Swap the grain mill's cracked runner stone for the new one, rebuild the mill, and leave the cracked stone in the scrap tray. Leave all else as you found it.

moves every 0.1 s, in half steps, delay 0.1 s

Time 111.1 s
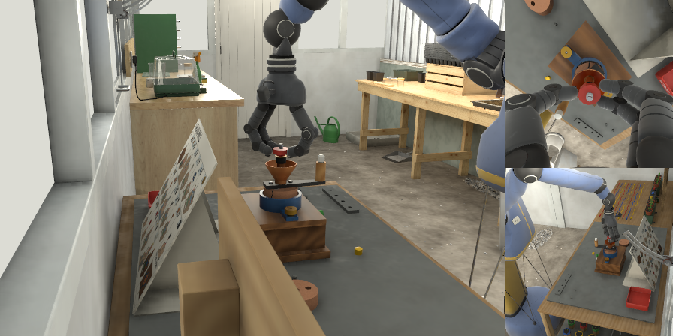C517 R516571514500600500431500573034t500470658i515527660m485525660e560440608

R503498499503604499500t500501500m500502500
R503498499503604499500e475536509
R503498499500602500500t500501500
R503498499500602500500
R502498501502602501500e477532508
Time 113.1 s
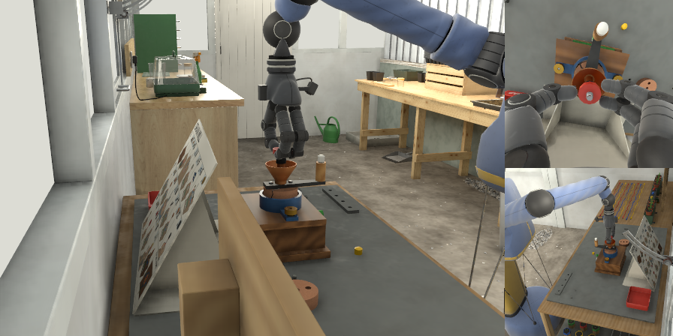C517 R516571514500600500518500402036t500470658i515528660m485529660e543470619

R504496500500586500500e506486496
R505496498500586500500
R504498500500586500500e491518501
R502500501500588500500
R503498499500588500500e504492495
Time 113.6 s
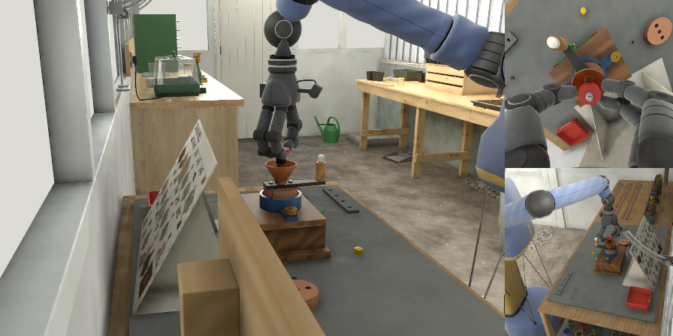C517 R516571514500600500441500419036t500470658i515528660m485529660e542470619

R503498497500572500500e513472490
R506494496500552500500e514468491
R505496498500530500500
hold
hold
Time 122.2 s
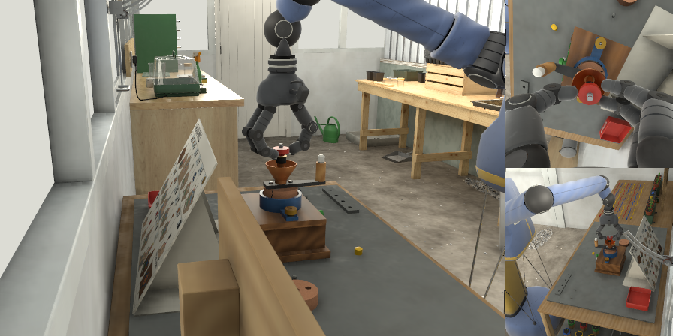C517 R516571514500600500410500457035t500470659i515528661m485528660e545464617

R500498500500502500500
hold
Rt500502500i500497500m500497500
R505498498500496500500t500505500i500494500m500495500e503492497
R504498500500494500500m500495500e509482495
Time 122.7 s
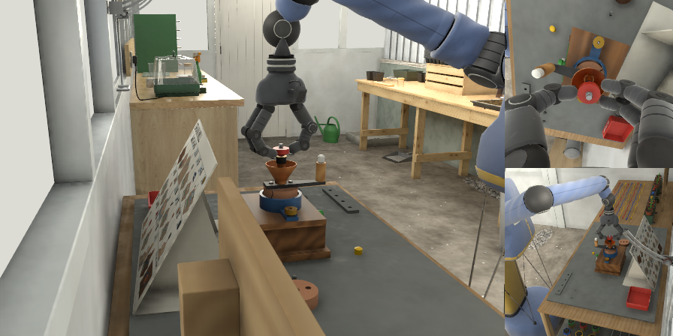C517 R516571514500600500410500457032t500472659i515526661m485526660e546463617

R503496499499492502500t500504500i500494500m500495500e511480494
R503496499500488500500t500498500i500494500m500498500e510482496
R503496499500478500500t500499499i500499499m500499499
R501498498500466500500t500503498i500497498m500497498
R503498499500440500500t500508496i500495496m500494497e507486494
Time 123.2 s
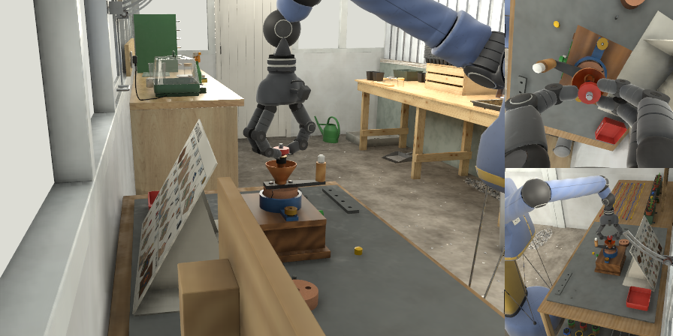C517 R516571514500600500418500442028t500473659i515522660m485523660e548458616

R503496499500418500500i500494497
R503494499499408502500t500509497i500493498m500493498
R503496499500410500500
R503496499500412500500
R503496499500408500500i500493497
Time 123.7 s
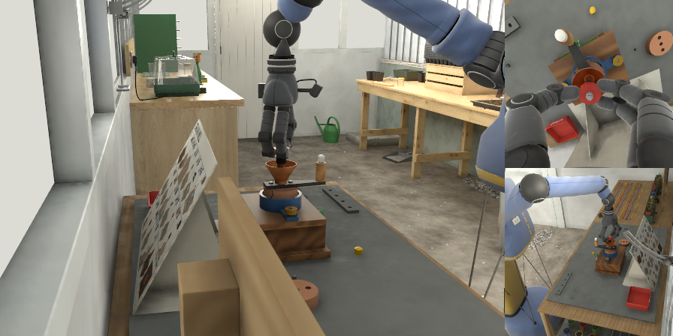C517 R516571514500600500485500401025t500474659i515521660m485522660e551453614

R503496499500402500500
R503496499500400500500e516476487
R503496499500400500500
R503496499500398500500e519472484
R503496499500398500500
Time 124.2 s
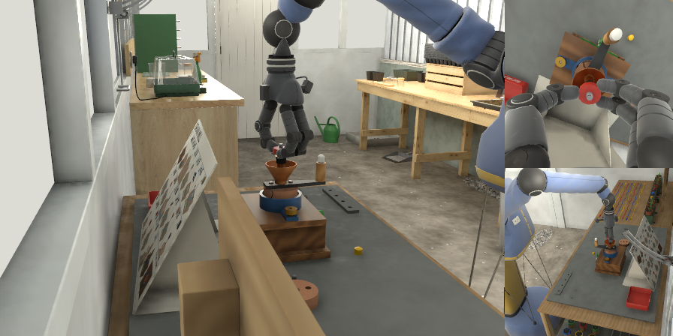C517 R515571514500600500570500429025t500475659i515521660m485522660e556446611

R503496499499398502500e520472482
R503496499497400501500
R503496499500400500500e521474478
R503496499500398500500
R503496497499398502500e526472474
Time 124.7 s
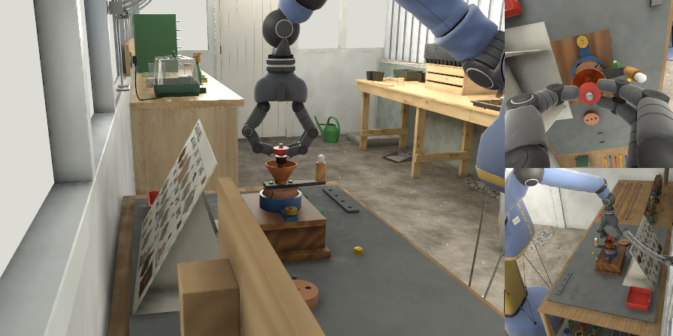C517 R515571514500600500599500515025t500475659i515521660m485522660e562438606

R503496499500398500500
R503496499500396500500
R503496499500396500500e526474474
R503496499497398501500
R503496499497400501500
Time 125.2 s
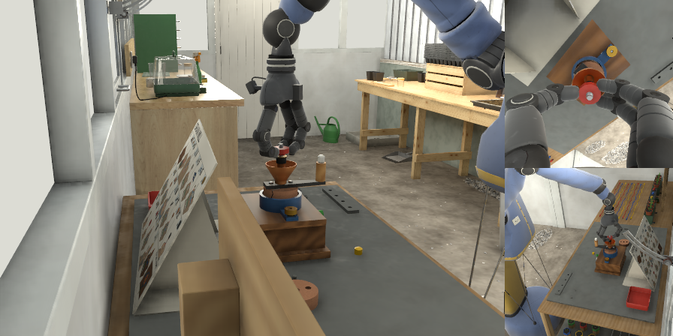C517 R516571514500600500545500590025t500475659i515521660m485522660e570430599

R503496499500402500500
R503496499500404500500e506494485
R503496499500404500500e496504500
R502496501499402502500e494506504
R503496499499402502500e496504500
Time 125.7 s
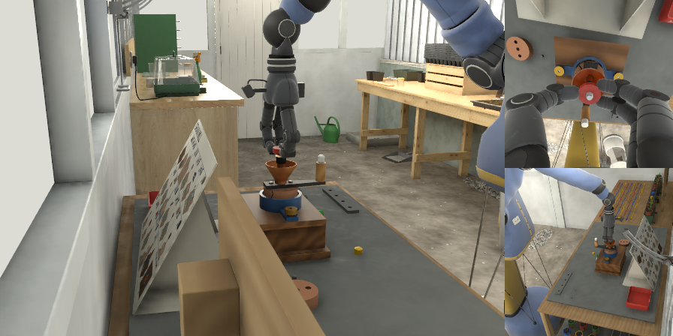C517 R516571514500600500457500590025t500474659i515521660m485522660e573427596

R503496499500404500500e494504500
R503496499500404500500e494506498
R503496499500414500500e496506499
R503496499500436500500e496506499
R503496499500462500500
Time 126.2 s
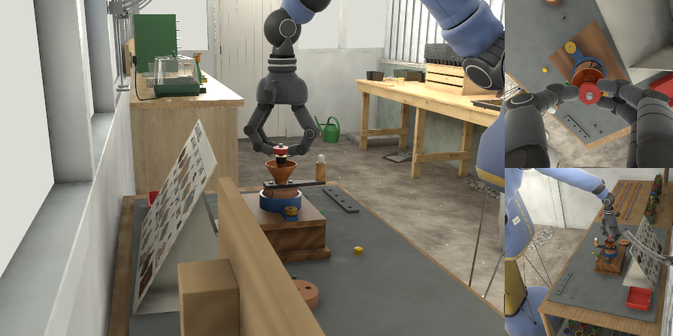C517 R516571514500600500405500533025t500475659i515521660m485522660e573427597

R503496499500484500500
hold
hold
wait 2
R503496499500504500500t500505498i500496499m500496499e484514507
R503496499500508500500t500501500i500499500m500499500e476520516
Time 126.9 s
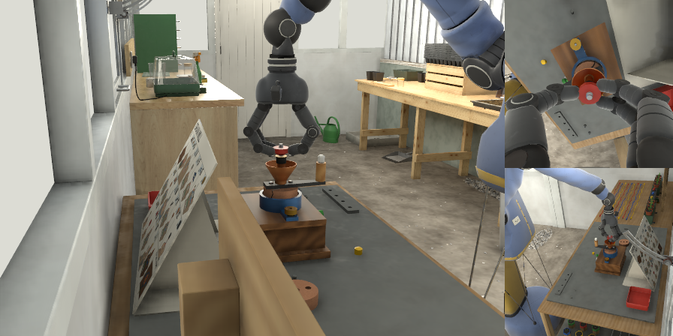C517 R516571514500600500404500527025t500475659i515521660m485522660e573428597

R503496499500518500500t500498500i500501500m500501500e467528524
R503498499500534500500t500497500i500503500m500503500e457542532
R503498499500562500500t500496499i500504499m500504499e443562542
R503498499502588501500t500496500i500504499m500504499
R501498498502600501500t500498500i500504500
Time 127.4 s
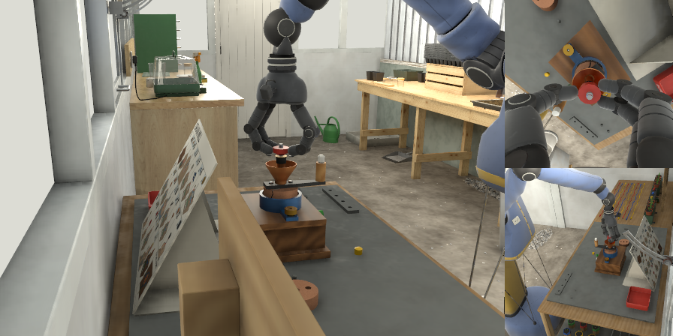C517 R516570514500600500425500566033t500470659i515525660m485526660e562438607

R504498495500602500500i500504500
R503498497500602500500t500501500
R503498499500602500500i500501500
R501498498501602498500e475534509
R503498499501604498500
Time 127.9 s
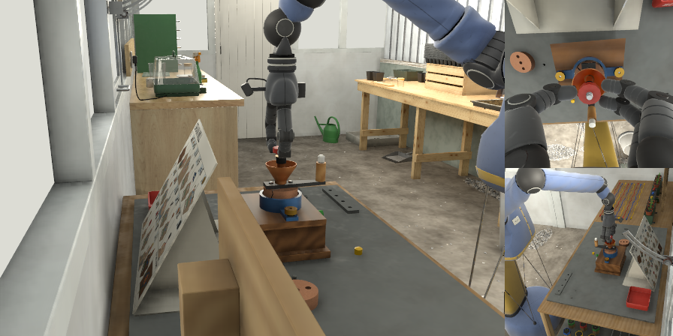C517 R516570514500600499511501599036t500470659i515528660m485528660e555447612

R503498499502604501500
R503498499502600501500
R503498499500598500500e483530506
R503498499500598500500
R502498501502598501500
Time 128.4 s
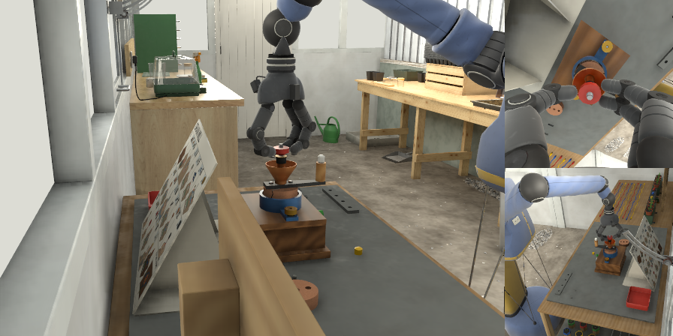C517 R515571514500600500587500550035t500470659i515528660m485528660e550455615

R503496499500598500500e483530504
R503498499500600500500
R503498499500598500500
R503498499500598500500e484528502
R504498500501598498500
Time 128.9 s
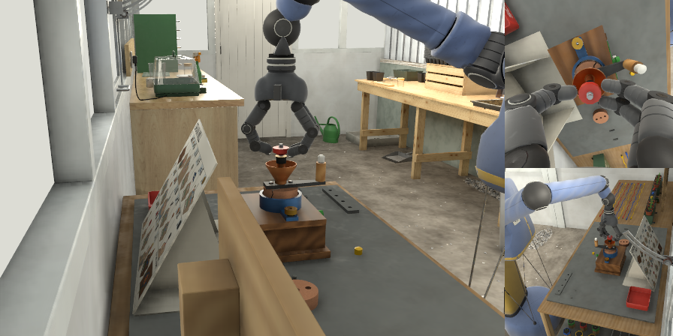C517 R515571514500600500592500461035t500470659i515528660m485528660e546462617

R504496500501598498500
R503498499500598500500e487526501
R502498501502598501500
R505496498502594501500
R505498498500590500500e490524503
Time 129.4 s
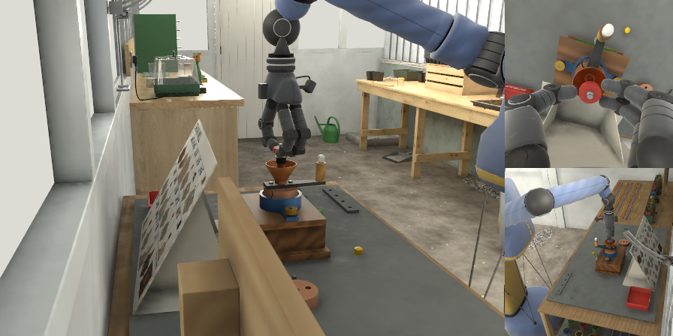C517 R516570514500600500526500404035t500470659i515528660m485528660e543468618

R503498499500588500500e497508501
R504498501500588500500e501500498
R505496498500588500500e501498498
R505498498500586500500
R503498499500586500500e494512500
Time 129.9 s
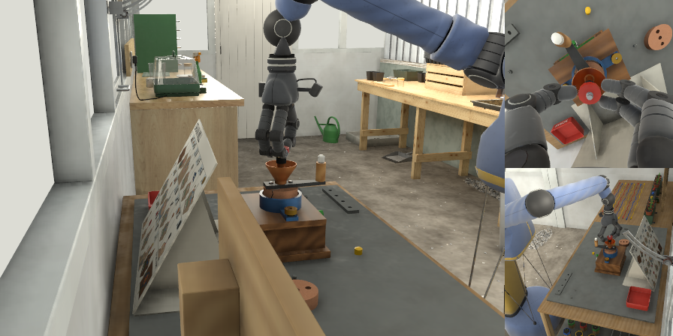C517 R516570514500600500447500415035t500470659i515528660m485528660e543469619

R503498499500586500500e504490495
R503496499500572500500e511474494
R503496497500552500500e514472493
R504496500500530500500
R503496499
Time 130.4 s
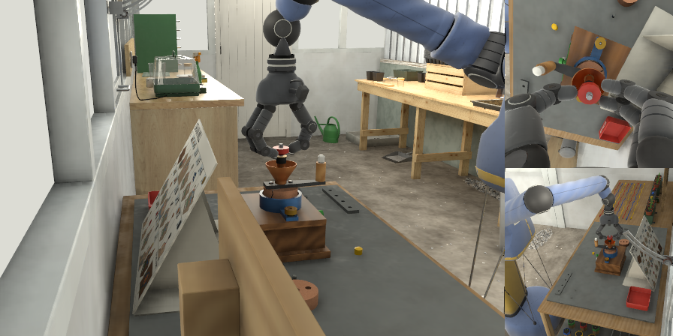C517 R516570514500600500410500457035t500470659i515528660m485528660e546464617

hold
hold
R503498499500498500500t500502500i500498500m500498500e504490495
R503496499500494500500t500505500i500495500m500495500e509480493
R505496498500490500500t500505500i500495500e509480493
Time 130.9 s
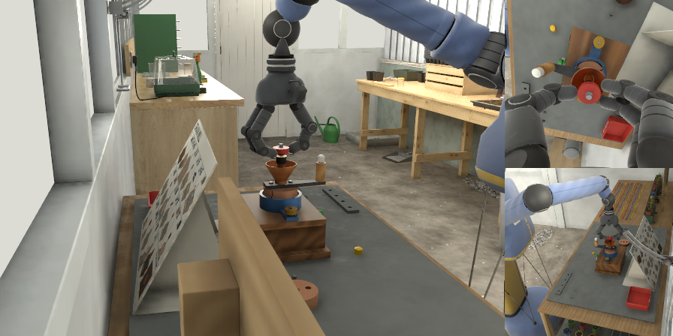C517 R516571514500600500410500456032t500472659i515526660m485526660e547461617

R504496500500486500500t500499500i500495500m500495500e509484495
R501496498499476502500i500495500m500500501
R501498498499462502500i500495500
R503496499500436500500t500504498i500498499m500498499e509484493
R504496500500414500500t500507497i500497498m500495498
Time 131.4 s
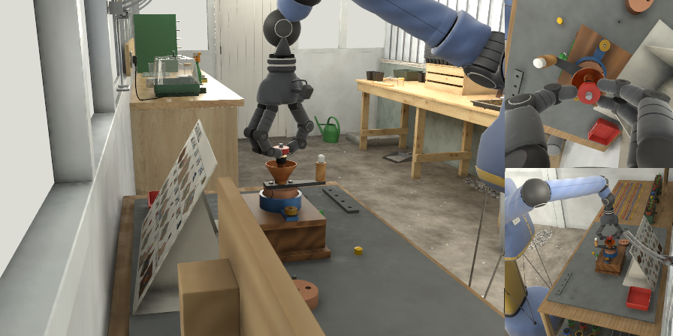C517 R515571514500600500429500430029t500471659i515522661m485524661e549457616

R504496500500408500500t500510496i500495497m500493497
R502498501500410500500i500493496
R500496500500412500500t500508497i500492497m500494498
R501496498500408500500i500492497m500494498
R501496498500402500500t500508497e513478488
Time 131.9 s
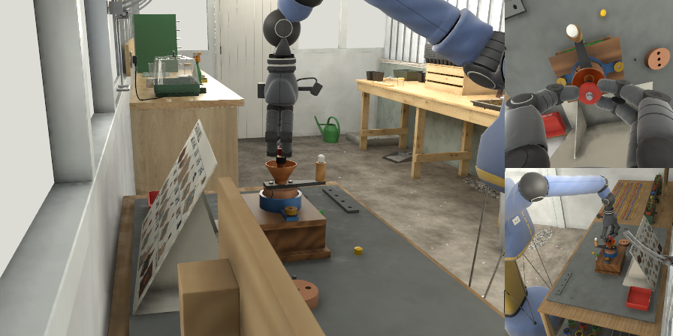C517 R516571514500600500506500400024t500475658i515522660m485521659e552452614

R501496498500398500500
R501496498499398502500e517474485
R501496498500398500500
R501496498500400500500e520474482
R501498498500400500500
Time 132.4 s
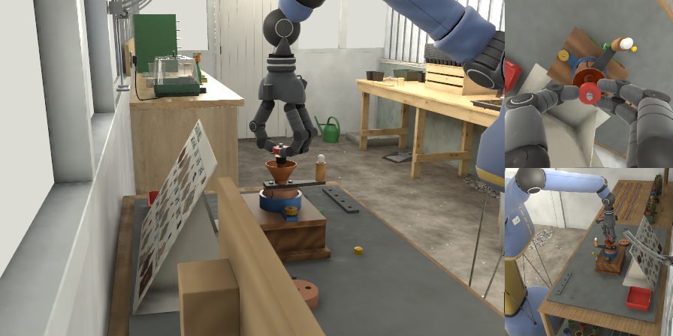C517 R515571514500600500584500446024t500475658i515522660m485521660e557444610

R503496499500398500500e521472480
R503498497500398500500
R503498497499398502500e522472477
R503496497497398501500
R503496497500398500500e526474474
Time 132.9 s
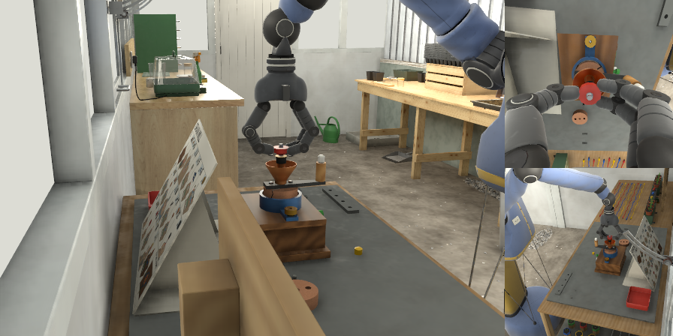C517 R515570514500600500593500537024t500475658i515522660m485521660e564436605

R503498497500396500500
R503496497500396500500e527472470
R504498500500398500500
R504498500499402502500
R504496500499404502500e512490485
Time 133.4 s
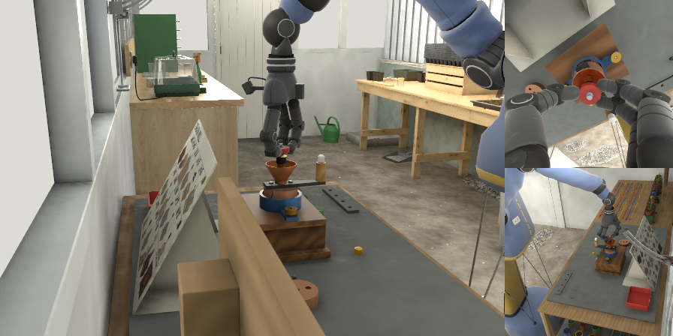C517 R516571514500600500524500597024t500475658i515522660m485521660e572428597

R504496500500404500500e501500496
R504496500500402500500e496504499
R504494500500402500500e496504500
R504492500500404500500e496504500
R504492500500404500500e497504501
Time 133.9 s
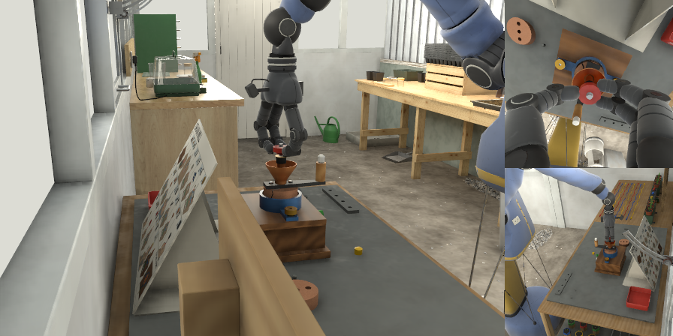C517 R516570514500600500438500579024t500475658i515522660m485521660e573427597

R503492499500404500500e497504501
R503494499500418500500e496504499
R503496499500442500500
R503496499500468500500e494504500
R503496499
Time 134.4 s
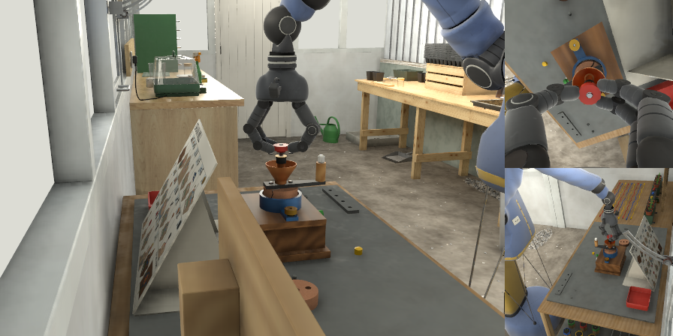C517 R516569514500600500404500527024t500475658i515522660m485521660e574426597

R502498501500498500500
Rt500507498i500492496m500493497
hold
hold
R503488499e493506506
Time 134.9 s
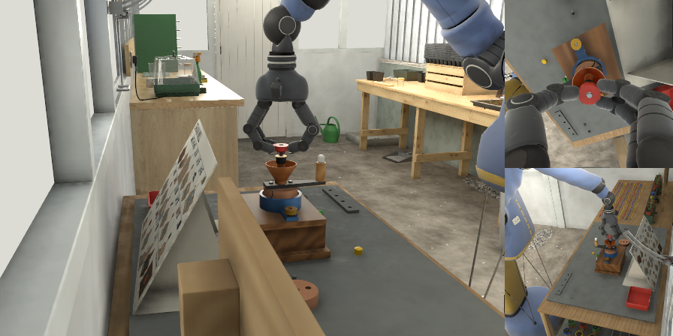C517 R516569514500600500403500526024t500475659i515521660m485521660e573427597

R503474499e488510519
R504460501500504500500e486512531
R503452503500508500500e484512535
R498456521500520500500e476520549
R490464546500538500500e465534572
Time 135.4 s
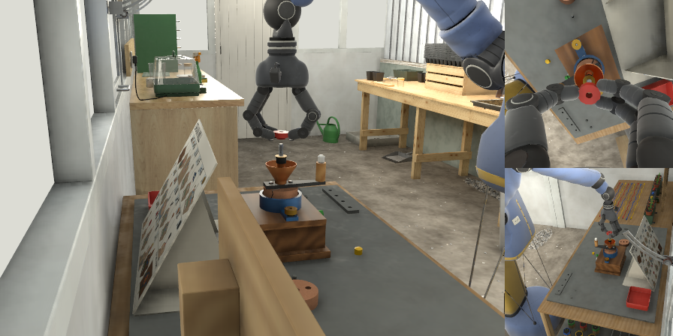C517 R516560516500600500406500533024t500474659i515521660m485521660e570429607

R485490565500556500500e451558586
R484522573503570499500e451564580
R483548571503582499500e457560565
R486564561502592501500e458562557
R491576556502600501500e457570554
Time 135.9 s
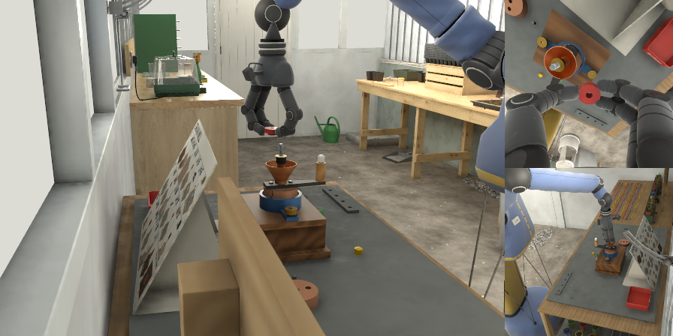C517 R511567534500600500447500585024t500474659i515521660m485521660e560443628

R491580550502602501500e457572548
R491578544500600500500e462572543
R495580541500600500500e463574539
R495584539502600501500e466576538
R496588537502602501500e466580536
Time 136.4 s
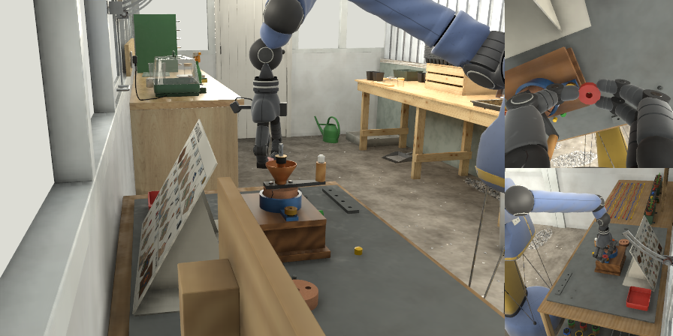C517 R508590547500600500538500593024t500474659i515521660m485521660e550462640

R496598537500602500500e468584532
R496602531500594500500
R499602523501580503500
R502586512501554503500e473580513
R503564503499528502500e478576513
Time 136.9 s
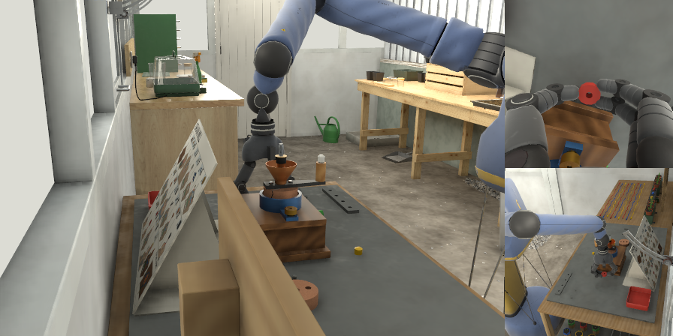C517 R507616554500600500592500540024t500474659i515521660m485520660e542483646

R502540501e486556509
R503526499500502500500e490534503
R503510499
R503502497
hold
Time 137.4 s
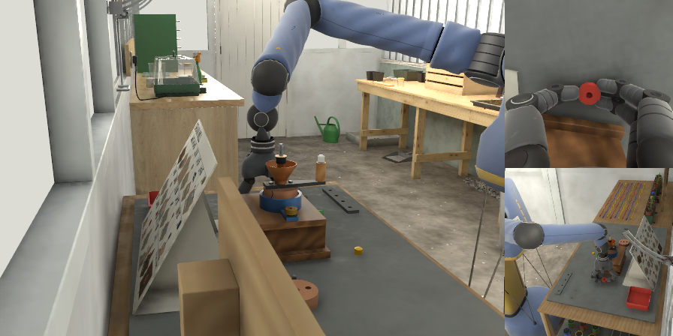C517 R506623554500600500593500536024t500475659i515521660m485521660e540490647

hold
R503502499i500494497m500494497
Rt500503499i500497499m500497499
Rt500499500i500501500m500501500
R503498499t500498500i500502500m500502500
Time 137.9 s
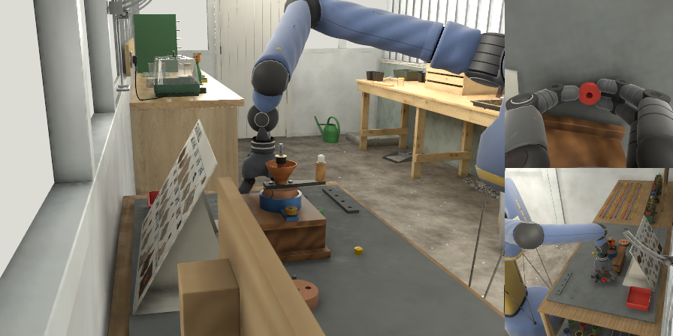C517 R506623554500600500593500536025t500474658i515522660m485521660e540491647

R503496499t500497500i500503500m500503500
R503490499t500496501i500504500m500504500
R503474499t500490500i500511500m500511500
R503454497t500488507i500518511m500519511
R506424491500508500500t500482516i500523518m500524518
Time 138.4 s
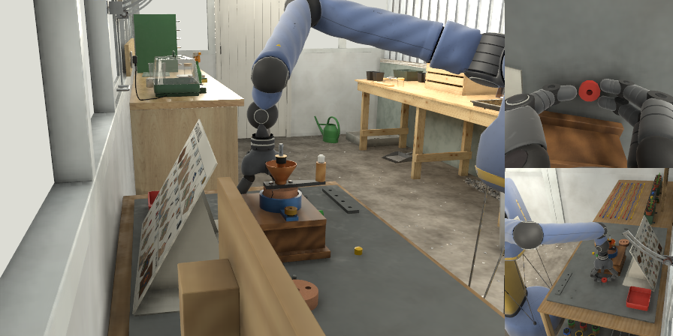C517 R506618554500600500593500536045t500465660i515532662m485532662e541488648

R506400485500520500500t500478517i500519515m500519515e515454500
R507382471500530500500t500484511e515448489
R510378459500538500500i500507503m500507503e513448477
R512378453503544499500t500497500e511448466
R512380449503548499500t500500499e511450461
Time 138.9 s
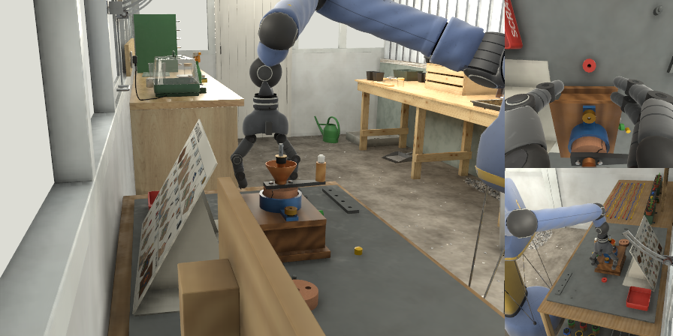C517 R508589546500600500600501508089t500443677i515554678m485554678e545474645

R514382443501550498500i500501500m500501500e510454459
R515384439500552500500e514446449
R516392431500550500500e530414430
R519402419501546498500e547388409
R522432412503538499500e540410404
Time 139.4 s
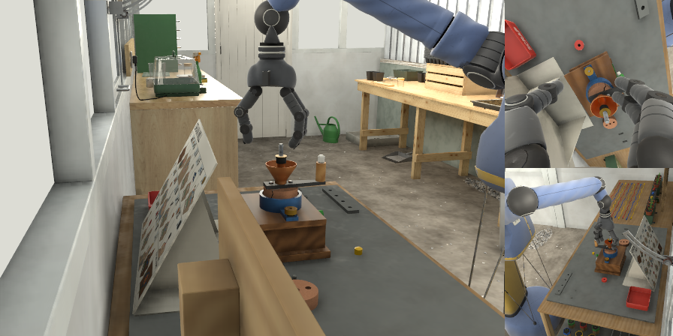C517 R512560529500600500593500462089t500444676i515555678m485555678e553453629

R522468412502530501500e514462415
R516514433500522500500e488510444
R507544460498514499500e478532470
R504552484
R506540496
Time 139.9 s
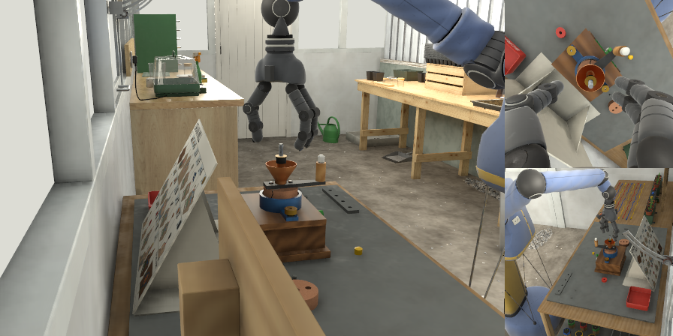C517 R515564514501600501584500446089t500444676i515555678m485555678e552452615

R505520498499500502500
hold
hold
hold
hold
hold
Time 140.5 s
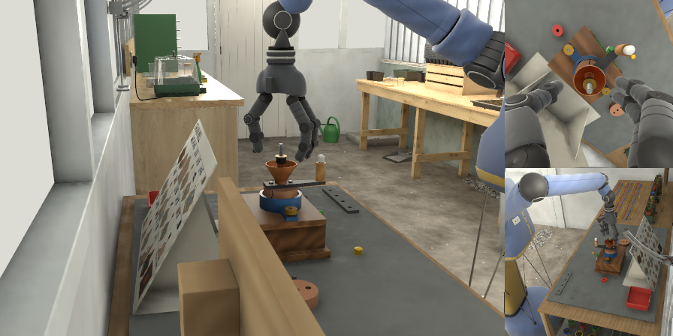C517 R515567514500600500584500446089t500444676i515555678m485555678e551453615

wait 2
R504496501
hold
R503498499
hold
R503504499
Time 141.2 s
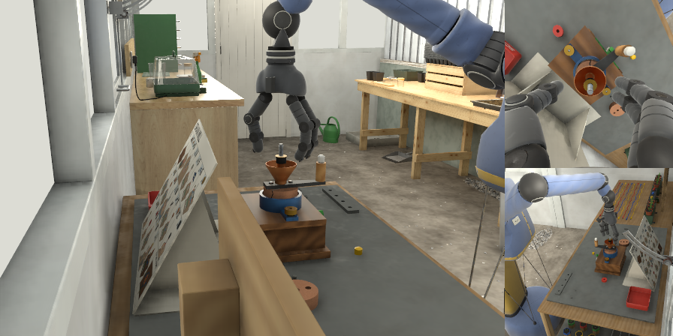C517 R515567514500600500584500446089t500444676i515555678m485555678e551453615

R504516500
R504536500
R503554499
R503556499e480534496
R504544500e486524497
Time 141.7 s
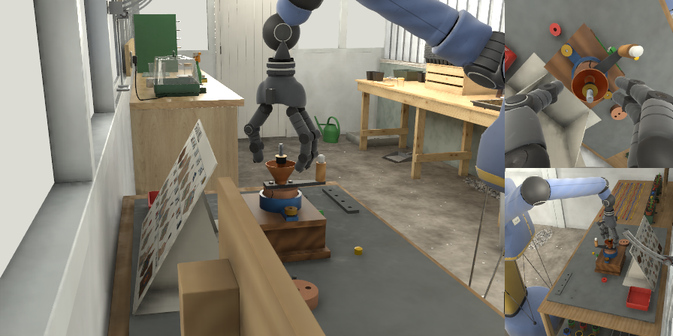C517 R515576514500600500584500446089t500444676i515555678m485555678e548459614

R505524498
hold
hold
hold
hold
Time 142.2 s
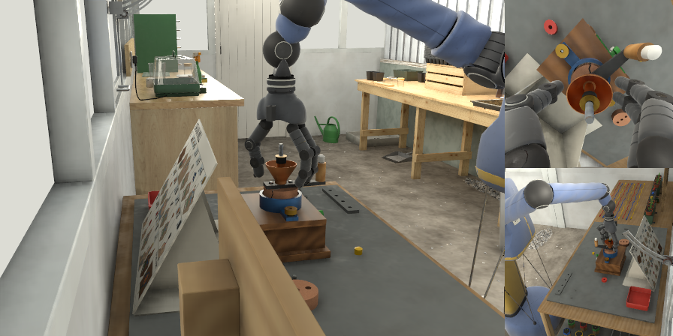C517 R516581514500600500584500446089t500444676i515555678m485555678e547461614

R503500499t500509500i500492500m500492500
R503502499t500512494i500488495m500488495
R503502499t500512493i500488494m500488494
R503502499t500509490i500490490m500490490
R503502499t500506492
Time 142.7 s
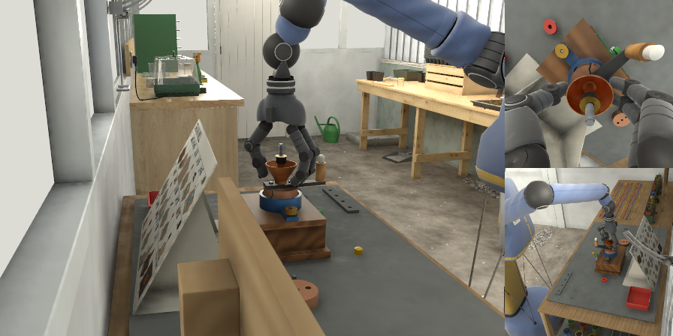C517 R515582514500600500584500446062t500457669i515542672m485542672e547461614

Rt500504494i500496493m500496493
Ri500497494m500497494
Rt500501498
R503496499i500501500m500501500
R503492499t500500503i500498499m500498499
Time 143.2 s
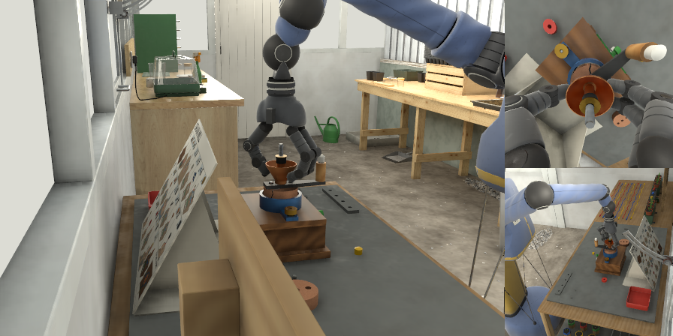C517 R515582514500600500584500446052t500462663i515536663m485536663e547461614

R503488499t500499502i500500499m500500499
R503484499t500500501i500499500m500499500
R503474499t500501497i500501500m500501500
R503462499t500501498
R503448499t500500498
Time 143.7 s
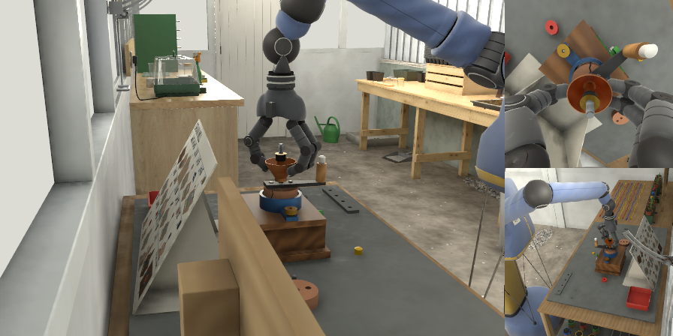C517 R515577514500600500584500446053t500462663i515537663m485537663e548459615

R504438500t500500499e517470500
R503434499e520468499
R504434500t500500499e518470498
R503434499t500501499e517472500
R507434503t500501499e518472503
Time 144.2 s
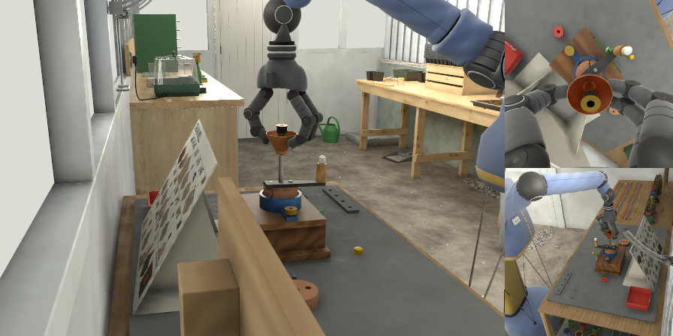C517 R516561514500600500584500446053t500461662i515537663m485537663e553450616

R525442518500502500500t500501499e519476523
R546458536500504500500e516482545
R565492554500506500500e509498564
R577528565501508498500e498516575
R576558563501508498500e490532569
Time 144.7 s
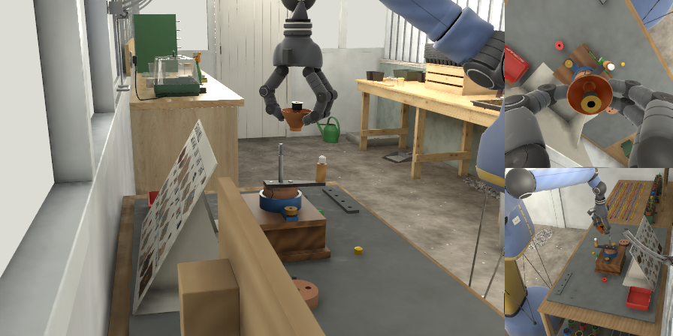C517 R528556525499600500582500442053t500462661i515537663m485537663e557447630

R572578552501508498500i500499500e482542555
R565594541501510498500e476552540
R560600532501510498500i500499499e472556528
R553604523501510498500e468560515
R549608517500510500500e466564504
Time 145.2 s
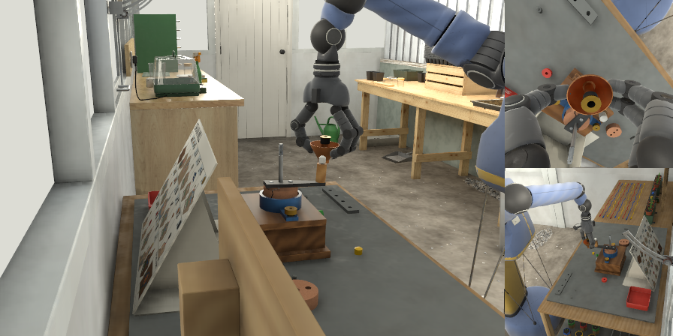C517 R544581536500600500576500435053t500462661i515537663m485537663e551459639

R543612511500510500500t500501501e464566494
R536612506500508500500e462570487
R526604500498506499500e465568484
R518594498498504499500i500499500e470562484
R509568499
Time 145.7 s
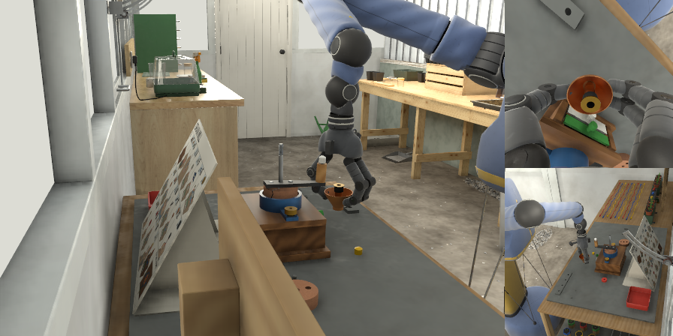C517 R552610538500600500571500430052t500462662i515537663m485537663e542475634

R504544500500502500500
R503526499
R503518499
R503508499t500501499
Rt500500499
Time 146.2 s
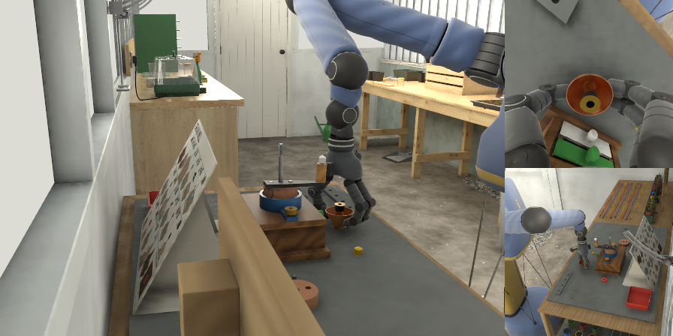C517 R552618538500600500571500429051t500463662i515536663m485537663e540481632

Ri500500501
Rt500499500i500501500
Rt500498503i500505506m500504506
Rt500491513i500508513m500507513
R503500499t500485515i500510512m500509512
Rm500506507
Ri500507504m500508504
